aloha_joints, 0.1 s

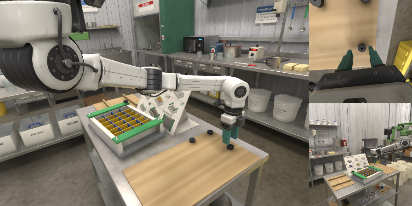R joints -32 68 85 59 -69 -83 58, 918 -23 64, 0 0 -100, 100 8 0, 48. Torso joints 527. Base. Camera 331 -412 526, 46 79 -39, 85 -53 -7
[-0.561, 1.192, 1.490, 1.029, -1.207, -1.444, 1.015, 0.51, 0.527, 0.000, 0.000, 0.000]

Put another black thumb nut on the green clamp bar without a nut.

[-0.546, 1.191, 1.482, 1.009, -1.206, -1.444, 0.989, 0.51, 0.527, 0.000, 0.000, 0.000]
